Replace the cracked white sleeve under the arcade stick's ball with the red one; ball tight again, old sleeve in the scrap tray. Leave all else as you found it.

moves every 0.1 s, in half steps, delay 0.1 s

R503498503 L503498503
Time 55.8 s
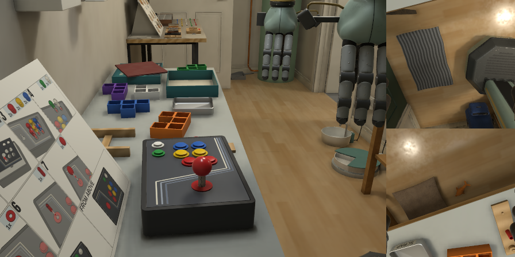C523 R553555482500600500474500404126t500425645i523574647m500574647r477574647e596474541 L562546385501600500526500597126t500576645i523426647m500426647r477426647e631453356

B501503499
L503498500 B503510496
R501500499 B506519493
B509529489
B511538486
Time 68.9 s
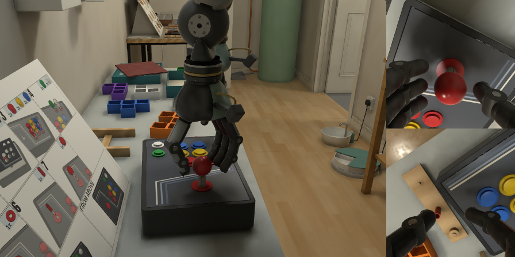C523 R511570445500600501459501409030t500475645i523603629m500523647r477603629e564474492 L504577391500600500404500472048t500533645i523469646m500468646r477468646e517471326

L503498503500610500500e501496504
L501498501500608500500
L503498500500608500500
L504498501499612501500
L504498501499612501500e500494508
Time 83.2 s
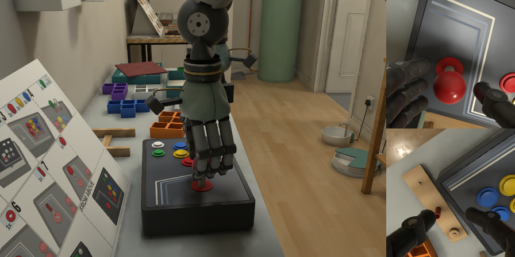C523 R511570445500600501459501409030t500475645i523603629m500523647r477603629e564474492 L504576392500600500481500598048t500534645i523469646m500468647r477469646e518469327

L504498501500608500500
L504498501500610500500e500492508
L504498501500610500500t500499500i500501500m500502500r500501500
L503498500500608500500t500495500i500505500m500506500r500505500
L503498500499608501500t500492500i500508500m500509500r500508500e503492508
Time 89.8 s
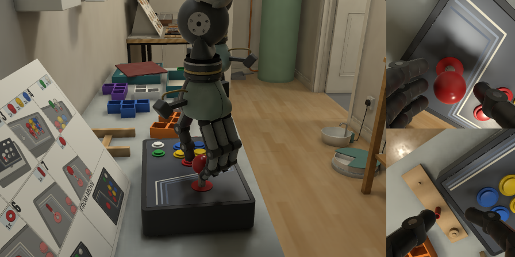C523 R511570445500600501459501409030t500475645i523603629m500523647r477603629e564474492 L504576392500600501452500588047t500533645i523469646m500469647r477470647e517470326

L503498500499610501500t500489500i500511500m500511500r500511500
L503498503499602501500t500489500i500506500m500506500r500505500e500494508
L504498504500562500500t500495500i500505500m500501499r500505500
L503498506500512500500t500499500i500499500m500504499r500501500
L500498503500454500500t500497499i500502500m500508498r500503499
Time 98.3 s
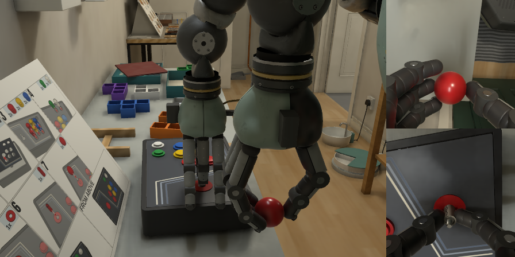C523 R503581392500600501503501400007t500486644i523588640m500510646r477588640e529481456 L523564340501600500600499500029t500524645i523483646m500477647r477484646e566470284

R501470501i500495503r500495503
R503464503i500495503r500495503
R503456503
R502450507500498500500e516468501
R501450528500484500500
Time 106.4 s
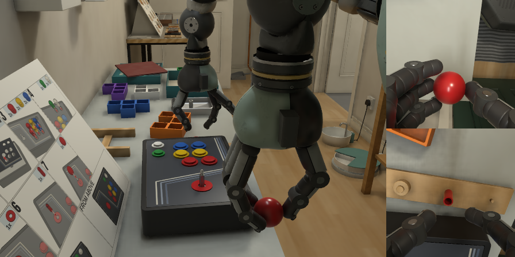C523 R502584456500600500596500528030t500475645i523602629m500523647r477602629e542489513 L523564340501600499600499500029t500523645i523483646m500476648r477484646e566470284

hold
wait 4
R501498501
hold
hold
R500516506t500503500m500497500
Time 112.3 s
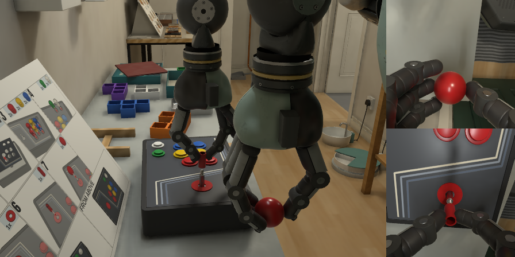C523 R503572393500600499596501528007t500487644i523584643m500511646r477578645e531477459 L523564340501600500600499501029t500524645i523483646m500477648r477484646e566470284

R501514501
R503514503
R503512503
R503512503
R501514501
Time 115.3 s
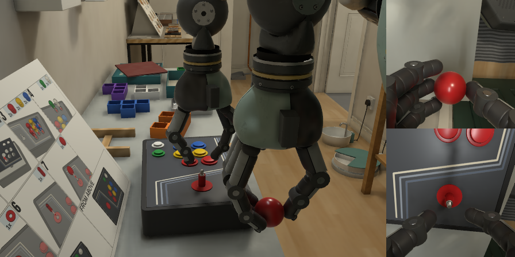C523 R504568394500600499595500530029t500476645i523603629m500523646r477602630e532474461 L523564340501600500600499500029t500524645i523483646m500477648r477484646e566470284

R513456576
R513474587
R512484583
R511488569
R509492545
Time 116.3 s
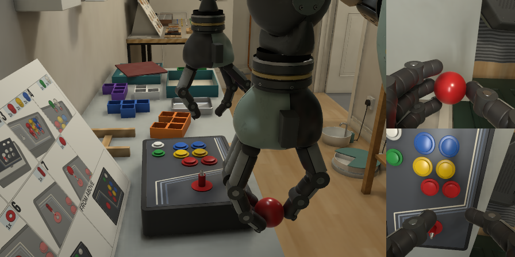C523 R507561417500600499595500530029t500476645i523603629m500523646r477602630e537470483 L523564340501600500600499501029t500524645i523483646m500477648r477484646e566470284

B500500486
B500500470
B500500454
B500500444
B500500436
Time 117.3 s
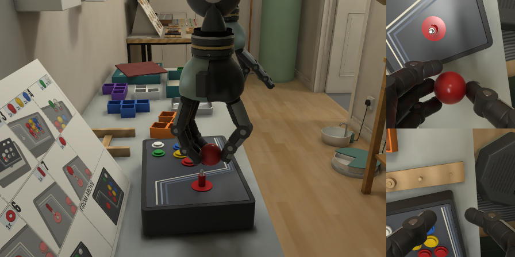C523 R519561458500600499600500495029t500476645i523603629m500523646r477602630e568470508 L507564380500600499594499465029t500524645i523483646m500477648r477484646e529470310

B500500465
B500500481
hold
hold
hold
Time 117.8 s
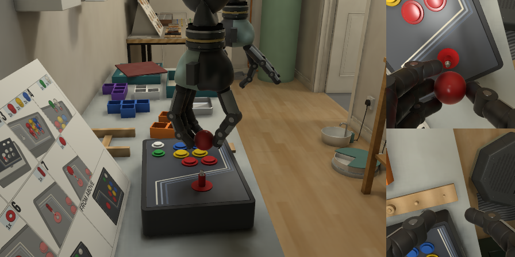C523 R524561468500600499599500486029t500476645i523603629m500523646r477602630e580470514 L505564391500600499590499457029t500524645i523483646m500477648r477484646e520470322

hold
hold
L501514504
L500526506
L500520503
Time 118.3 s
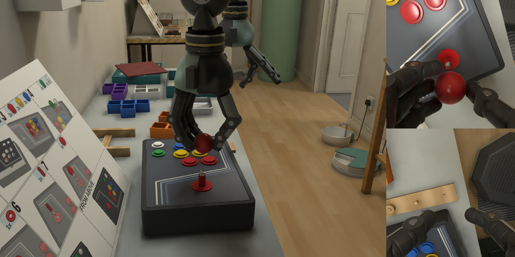C523 R524561468500600500599500486029t500476645i523603629m500523646r477602630e579470514 L505568391500600499590499457029t500524645i523483646m500477648r477484646e518471323

hold
hold
hold
hold
L501512501
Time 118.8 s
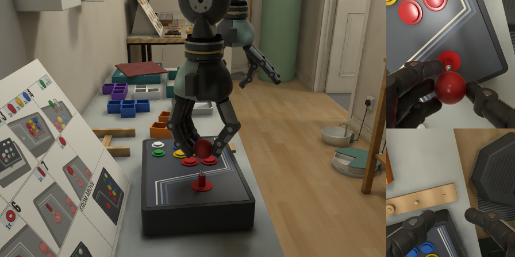C523 R524561467500600500599500486029t500476645i523603629m500523646r477602630e579470514 L505568391500600499590500457029t500524645i523483646m500477648r477484646e518471323

L500526503
L501530501
L501524501
L503516500
L503512500
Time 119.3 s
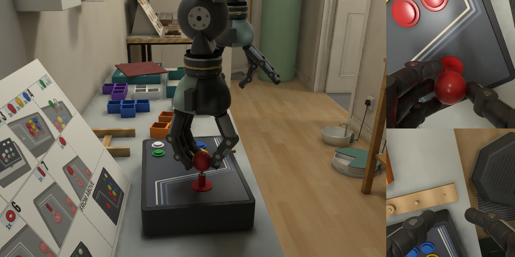C523 R524561468500600500599500486029t500476645i523603629m500523646r477602630e579470514 L504575391500600499590499457029t500524645i523483646m500477648r477484646e516473325

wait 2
Lt500494498i500500499
Lt500493498i500501500m500509498r500501500
L503500500500506500500t500491497i500502499m500510497r500502499
L501500501500544500500t500490497m500511497
L501500501500586500500t500489497i500502499m500512497r500502499e499498504
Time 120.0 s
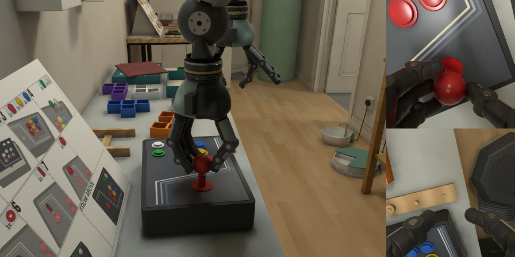C523 R524561467500600500599500486029t500476645i523603629m500523646r477602630e579470514 L504576391501600499588499452029t500523644i523484646m500476648r477485645e515473325

L501500501501606501500
L501500501501612501500
L503500503499612501500t500490497
L503500503499610501500e500494508
L503500503500610500500
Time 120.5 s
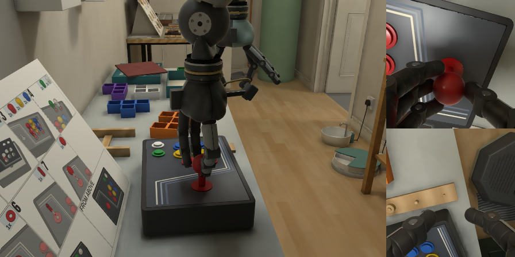C523 R524561467500600500599500486029t500476645i523603629m500523646r477602630e579470514 L504576391499600499508499400028t500522644i523485645m500476648r477487645e517471325

L503500503500612500500
L503500503499612501500e500494506
L506500503500612500500
L506500503500610500500
L506500503500612500500
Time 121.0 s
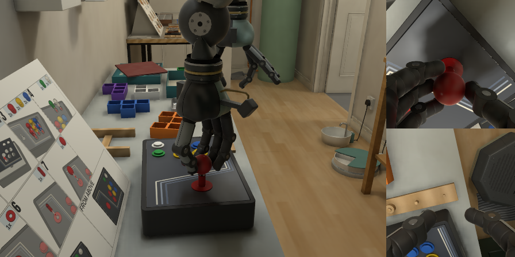C523 R524561467500600500599500486029t500476645i523603629m500523646r477602630e579470514 L504576391499600500418500442028t500522644i523485645m500476648r477487645e518469326

L506500503500610500500e500494508
L504500501500612500500
L506500500499612501500
L506500500499610501500e502494510
L506500500499610499500
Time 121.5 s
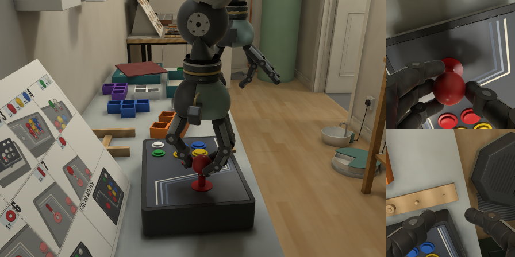C523 R524561468500600500599500486029t500476645i523603629m500523646r477602630e579470514 L504576391499600501409499541029t500522644i523485645m500476648r477487645e519467327

L506500500499612499500
L506500500499610501500e494504503
L506500500499610501500e489516495
L504500499500610500500
L504500499500612500500
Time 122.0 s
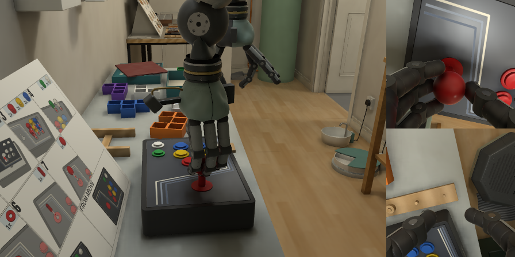C523 R524561468500600500599500486029t500476645i523603629m500523646r477602630e579470514 L504576392500600500478500598029t500522644i523485645m500476648r477487645e518467327

L504500499499610501500e500492511
L504500499499610501500e492512500
L503500500500610500500
L501500499499610499500e496502504
L501500499499610501500
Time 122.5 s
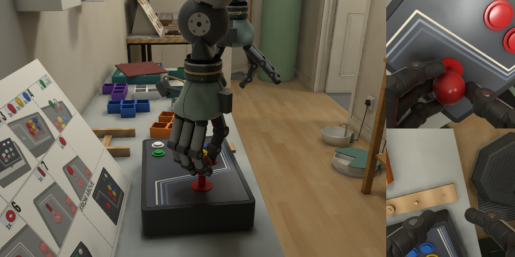C523 R524561468500600500599500486029t500476645i523603629m500523646r477602630e579470514 L504576392501600500573499568028t500522644i523485645m500476648r477487645e518467327

L501500499499602501500
L501500499500564500500
L501500501500524500500
hold
hold
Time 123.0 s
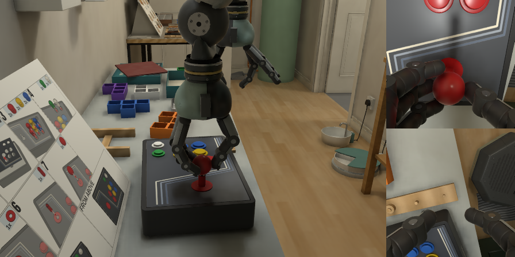C523 R524561468500600500599500486029t500476645i523603629m500523646r477602630e579470514 L505576391501600499600499504028t500522644i523485645m500476648r477487645e519465329

L501500501500496500500t500493498m500510497
L503498500500494500500t500498499m500503499
L503500500500494500500t500501500m500499500
L501500501500486500500i500499500r500499500
L501500501500450500500t500501500i500498500r500498500
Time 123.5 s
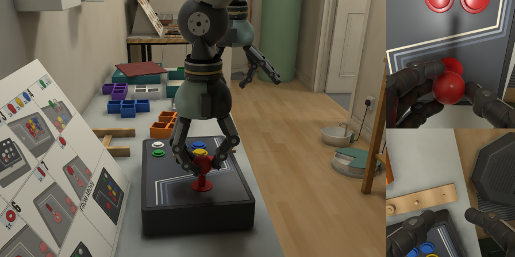C523 R524561468500600500599500486029t500476645i523603629m500523646r477602630e579470514 L505576391501600499600499508031t500523644i523485645m500474648r477487645e519465329

L501498501501412501500t500501500m500499500e491514495
L501498501501394501500t500503500i500496500m500497500r500496500
L503500500500392500500t500507500i500491501m500494499r500490501
L501498501500392500500t500511500i500487501m500493499r500485501e493514496
L501498501500392500500t500508500i500488501m500496499r500487501
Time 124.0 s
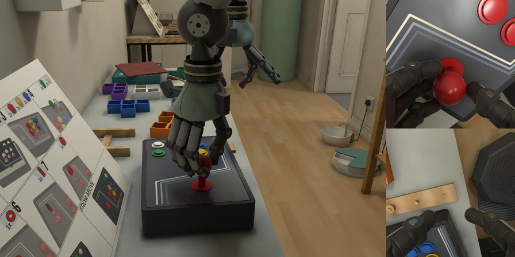C523 R524561467500600500599500486029t500476645i523603629m500523646r477602630e579470514 L505577392501600500559499581040t500528645i523479645m500471648r477480645e518468327

L503498500500390500500t500504500i500492501r500491501
L503498500500388500500
L501498501500390500500m500501500e493514496
L501498501500390500500
L501498499500390500500
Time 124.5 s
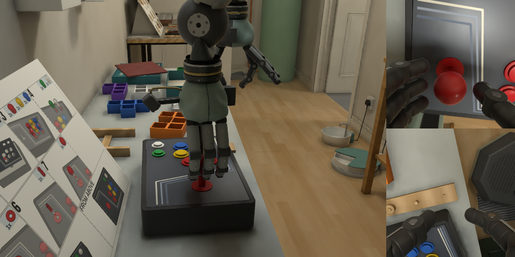C523 R524561468500600500599500486029t500476645i523603629m500523646r477602630e579470514 L504577392501600501461500592048t500533645i523469646m500468647r477469646e517471325

L503498500500390500500
L503498500500390500500e493512499
L503498500500390500500
L503500500500392500500
L503498500500390500500e494510500
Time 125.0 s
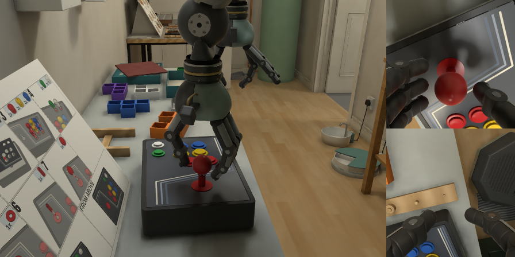C523 R524561468500600500599500486029t500476645i523603629m500523646r477602630e579470514 L504577391500600501403500524047t500533645i523469646m500469647r477469646e516473324

L503498500500390500500
L503498500500390500500
L503498500500392500500e493508502
L503498500500392500500
L503498500500390500500
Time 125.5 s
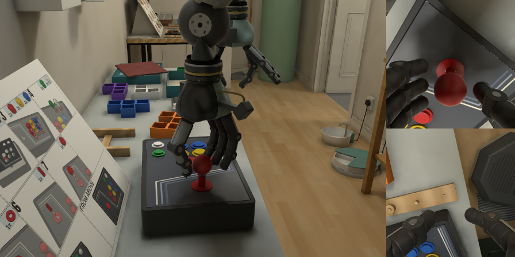C523 R524561468500600500599500486029t500476645i523603629m500523646r477602630e579469514 L504576391500600500437500422047t500533645i523469646m500469647r477469646e515475324

L503498500500390500500e496510501
L504498501500392500500
L504498501500390500500t500499500i500502500m500502500r500501500e500492508
L503498500500392500500t500495500i500505500m500506500r500505500
L504498501501392501500t500492500i500508500m500509500r500508500
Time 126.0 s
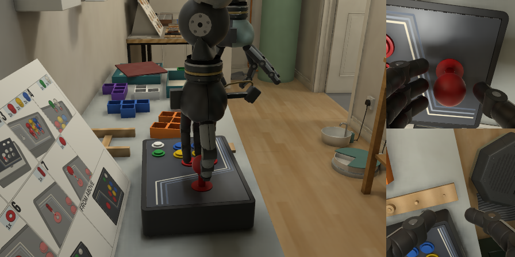C523 R524561467500600500599500486029t500476645i523603629m500523646r477602630e579470514 L504576391500600499535499406046t500533645i523470646m500469647r477469646e515475324

L504500501501392501500t500489500i500511500m500511500r500511500
L503498500500400500500t500490500i500505500m500506500r500505500
L504498499500438500500t500495500i500505500m500501499r500505500
L506498500500488500500t500501500i500501500m500503499r500500501
L504498499500546500500t500497499i500502500m500507498r500502500
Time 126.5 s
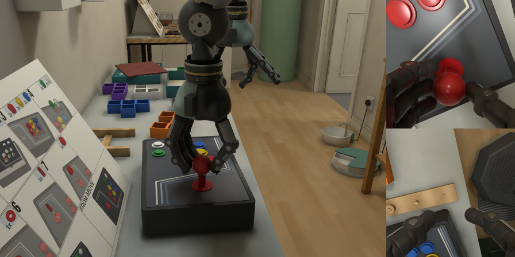C523 R524561468500600500599500486029t500476645i523603629m500523646r477602630e579470514 L505577391500600499591499458031t500523645i523479647m500475648r477478646e515476324

L501498499500588500500t500493498i500503499m500509498r500503499e500498503
L503498500500608500500t500490497i500504499m500510498r500505498
L503498500499610501500
L503498500499608501500t500491497i500504499m500511497r500504499e500496503
L501498501500610500500t500491497m500512497
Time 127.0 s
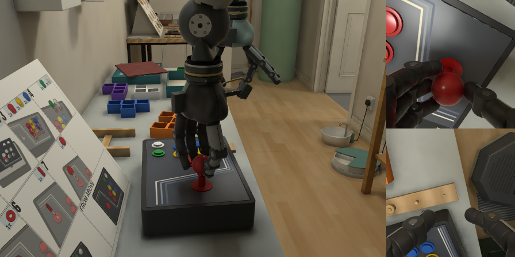C523 R524561467500600500599500486029t500476645i523603629m500523646r477602630e579470514 L504577391499600499529500404029t500521644i523483646m500475648r477483645e515474324

L501498501500612500500
L501498501499610501500
L501498501499610501500e500494508
L503498503499610499500
L503498503499610499500
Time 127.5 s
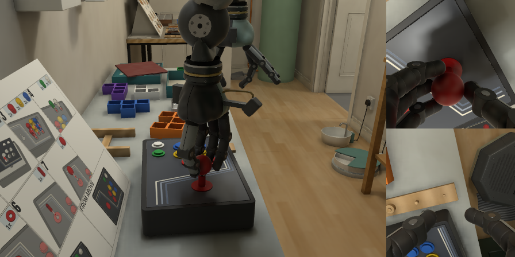C523 R524561468500600500599500486029t500476645i523603629m500523646r477602630e579470514 L504577391499600500432500427029t500522644i523486645m500475647r477485645e516472325

L503498503499608501500e500494506
L503498503500608503500
L503498503500610500500
L504498501500612500500
L504498501499610501500e502492510
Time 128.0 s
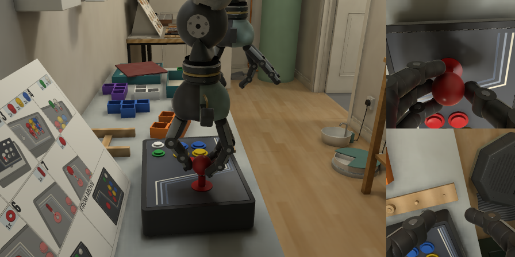C523 R524561467500600500599500486029t500476645i523603629m500523646r477602630e579470514 L504577392500600501401500510029t500522644i523486645m500475647r477485645e517470326

L506498503499610501500
L506498503500610500500
L504498501500608500500
L506498500499610501500e500492508
L506498500499610501500
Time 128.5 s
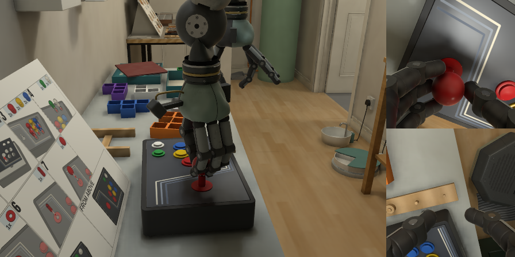C523 R524561467500600500599500486029t500476645i523603629m500523646r477602630e580470514 L504577392501600501467500594029t500522644i523486645m500475647r477485645e518467328

L506498500500610500500e493510499
L506498500500608500500e491514495
L504498499500610500500
L506498500500610500500
L506498500500610500500
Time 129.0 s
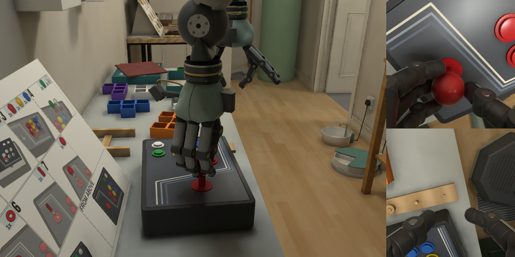C523 R524561467500600500599500486029t500476645i523603629m500523646r477602630e579470514 L505577392501600500565500576029t500521644i523486645m500475647r477485645e518466329

L504498499500610500500e501494504
L504498499500602500500
L503498500500564500500
hold
hold
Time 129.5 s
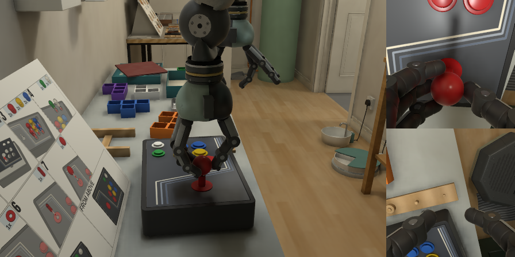C523 R524561467500600500599500486029t500476645i523603629m500523646r477602630e579470514 L505577391501600499600499507029t500521644i523486645m500474647r477485645e519465329

hold
L501498501500498500500t500496499m500507499
L501496501500496500500t500499500m500500501
L501496501500494500500t500501500i500499500m500499500r500499500
L500498500500488500500
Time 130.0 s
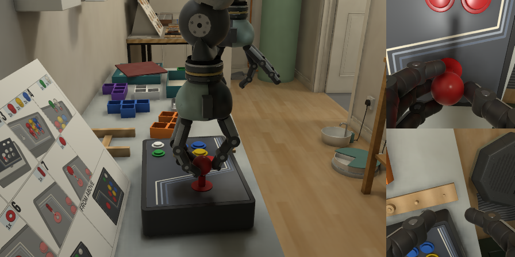C523 R524561467500600500599500486029t500476645i523603629m500523646r477602630e579470514 L505577391501600499600499509031t500522645i523486645m500473648r477485645e519465329

L500498500500452500500t500501499i500498500m500499499r500498500
L501498501501412501500i500498500r500498500
L501498501501394501500t500505499i500494500m500495499r500494500e491516495
L501498501500392500500t500510500i500488501m500493500r500488501
L501500501500392500500t500511500i500487501r500487501
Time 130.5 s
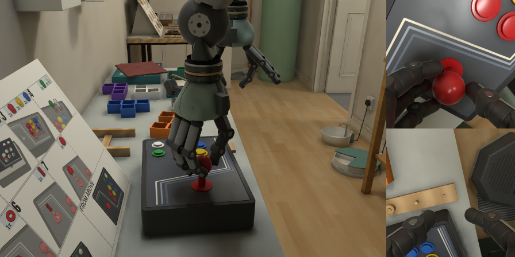C523 R524561468500600500599500486029t500476645i523603629m500523646r477602630e579470514 L505577392501600500574500568037t500525644i523482645m500471647r477481645e519466328

L501500501500390500500t500507501i500489501m500497500r500490501
L501498501500392500500t500503501m500501500r500494501e491516495
L503498500500390500500
L501498499500392500500m500502499
L503498500500392500500
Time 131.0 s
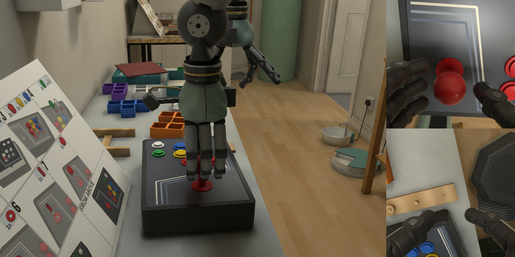C523 R524561467500600500599500486029t500476645i523603629m500523646r477602630e579470514 L504577392501600500469500595048t500534645i523469646m500468647r477469647e517470326

L501498501501392501500e494512494
L501498501501392501500
L503498500500390500500
L503498500500392500500e494510500
L503498500500392500500
